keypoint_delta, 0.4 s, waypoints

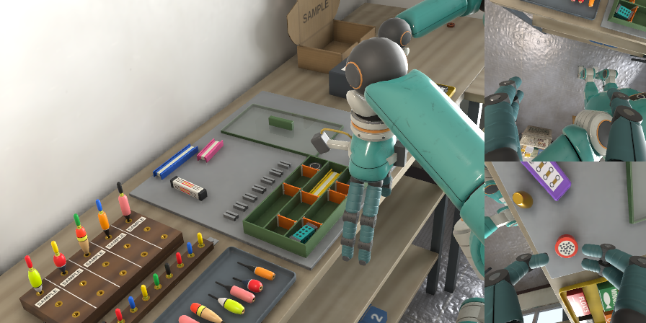R 284 793 1274, -1 100 1, -64 -1 77, 44, tips 0 -31 129, 12 30 130, -12 30 130. L 130 568 666, 0 100 0, 43 0 90, 126, tips 0 75 145, 12 -74 147, -12 -74 147. Base. Camera 1626, -5 56 83, 100 9 0

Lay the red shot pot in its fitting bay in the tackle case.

R499523501498501504504501497t500500500i500499500m500500500 L500500500 B500500500
